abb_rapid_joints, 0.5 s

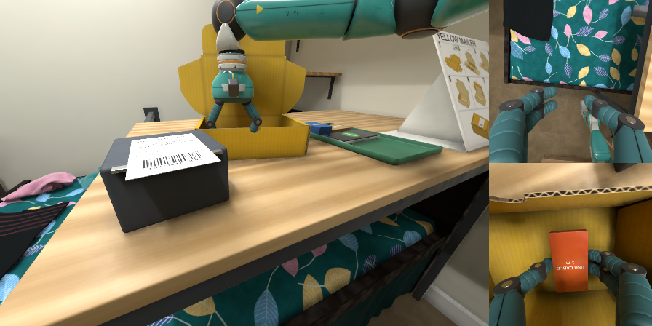R joints 94 58 -64 89 -94 91 160, 555 -194 860, 0 0 -100, 32 95 0, 49, tips 0 -34 145, 12 32 146, -12 32 146. L joints 118 101 -85 124 -80 81 -40, 437 321 984, 18 0 -98, 1 -100 0, 39, tips 0 29 145, 12 -28 146, -12 -28 146. Torso joints 414. Base. Head -26 24. Camera 183 -40 978, 82 -40 -41, -44 -90 0
T_ROB_R: MoveAbsJ [93.7,57.9,-64.4,89.4,-93.7,90.8,160.4], vmax, fine, tool0;
T_ROB_R: g_MoveTo 48.8;
T_ROB_R: Set_thumb [0.0,-33.6,145.4];
T_ROB_R: Set_index [11.5,32.4,146.3];
T_ROB_R: Set_middle [-11.5,32.4,146.3];
T_ROB_L: MoveAbsJ [118.4,100.7,-84.6,124.5,-79.8,80.6,-39.9], vmax, fine, tool0;
T_ROB_L: g_MoveTo 39.3;
T_ROB_L: Set_thumb [0.0,28.7,145.1];
T_ROB_L: Set_index [11.5,-27.7,146.3];
T_ROB_L: Set_middle [-11.5,-27.8,146.1];
Set_torso [414.1];
Set_base [0.0,0.0,0.0];
Set_head [-26.0,24.0];

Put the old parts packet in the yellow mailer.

T_ROB_R: MoveAbsJ [100.9,60.8,-60.8,89.3,-88.0,99.5,157.5], vmax, fine, tool0;
T_ROB_R: g_MoveTo 59.2;
T_ROB_R: Set_thumb [0.0,-38.9,145.3];
T_ROB_R: Set_index [11.5,36.9,146.2];
T_ROB_R: Set_middle [-11.5,37.4,146.3];
T_ROB_L: MoveAbsJ [118.5,100.7,-84.5,124.5,-79.8,80.7,-39.8], vmax, fine, tool0;
T_ROB_L: g_MoveTo 39.7;
T_ROB_L: Set_thumb [0.0,29.0,145.2];
T_ROB_L: Set_index [11.5,-28.4,146.2];
T_ROB_L: Set_middle [-11.5,-28.3,146.1];
Set_head [-26.0,24.2];
